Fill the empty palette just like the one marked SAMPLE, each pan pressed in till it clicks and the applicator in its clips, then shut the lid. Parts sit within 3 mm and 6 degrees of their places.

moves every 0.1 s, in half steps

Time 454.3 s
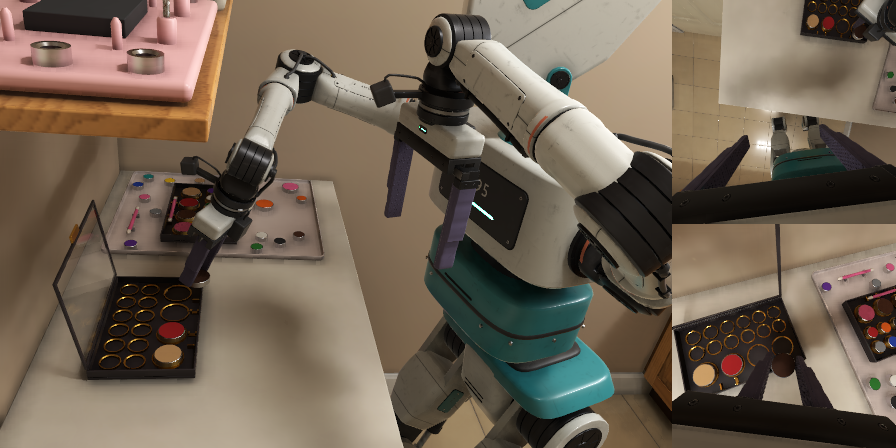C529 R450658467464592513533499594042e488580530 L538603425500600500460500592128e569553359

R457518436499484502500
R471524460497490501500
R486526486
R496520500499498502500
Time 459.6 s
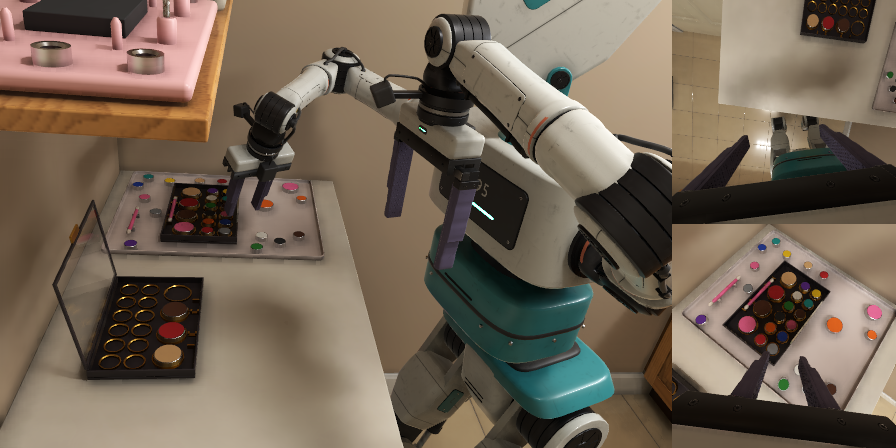C529 R466653529478592531582501557053e510586574 L538603425500600500460500592128e569553359

R533500606503532499500
R533500606503532499500
R532500605503530499500
R534502604503530499500
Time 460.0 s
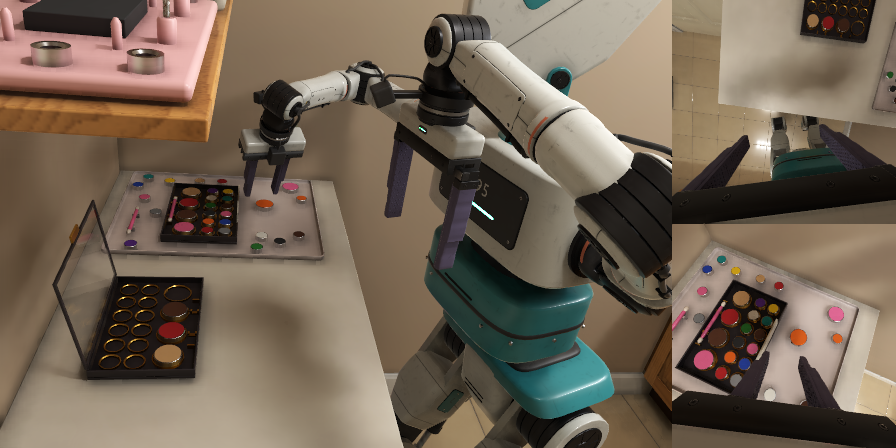C529 R473653552486592536593500537053e526595587 L538603425500600500460500592128e569553359

R534502604502530501500
R532504603502530501500e571546526
R532508603501530498500e567540520
R533510601501530498500e566520518
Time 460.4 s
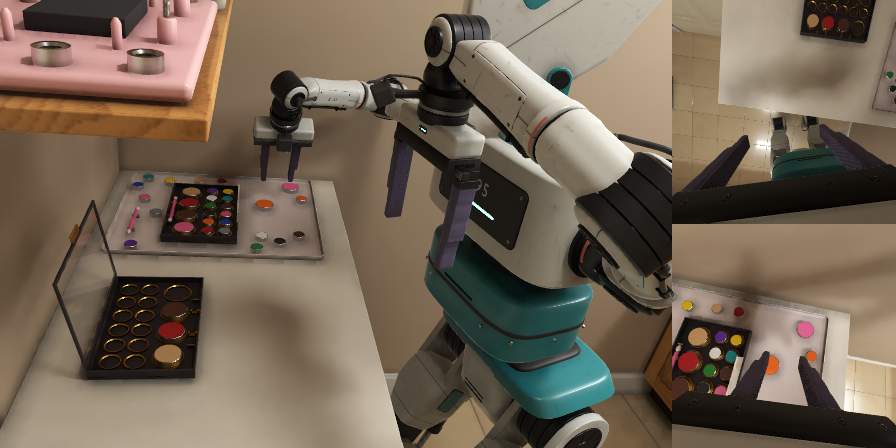C529 R481654574494593537599500515053e542605593 L538603425500600500460500592128e569553359

R535514602503530499500e561502514
R532516599502530501500e559486513
R524522581502524501500e544476509
R520528559502518501500e528476505
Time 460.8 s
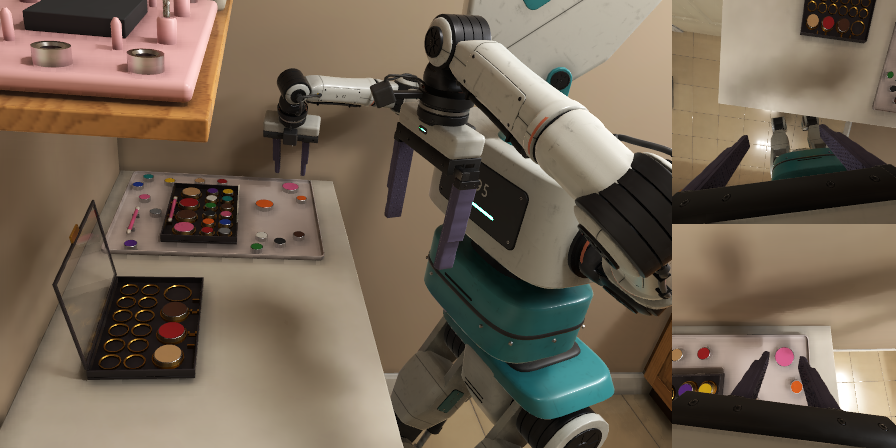C529 R487659593502592538600500495053e554603596 L538603425500600500460500592128e569554359

R509528532
R503526510
R500516500
hold
